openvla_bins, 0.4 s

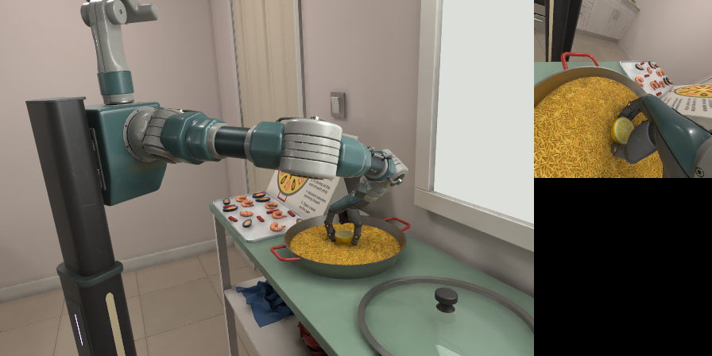R 201 157 993, 6 96 28, -79 -12 61, 40, tips 15 18 124, 24 73 126, 6 74 125, -10 43 56, -22 42 51. Base. Camera 475, -7 -96 -27

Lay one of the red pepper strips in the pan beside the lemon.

128 128 128 128 128 128 151 129 124 128 128 134 128 128 133 128 128 126 133 128 125 133 128 128 128
